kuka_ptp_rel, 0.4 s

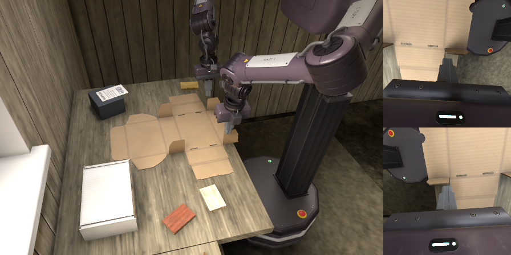R joints 68 40 -107 104 -56 -20 58, 371 -117 889, 0 12 -99, 100 0 0, 0. L joints 69 41 -108 105 -55 -20 58, 369 122 889, 1 -13 -99, -100 0 -1, 0. Torso joints 887. Base. Camera 686 805 1565, -19 -72 -67, -97 25 1

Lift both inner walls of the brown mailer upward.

R: PTP_REL {A1 2.20, A2 2.65, A3 -2.83, A4 -10.02, A5 0.04, A6 4.32, A7 -9.69}
L: PTP_REL {A1 1.58, A2 3.15, A3 -2.06, A4 -9.64, A5 -0.09, A6 3.67, A7 -10.00}
L: GRIP(1.1)
SET_torso({t1 -1.0})
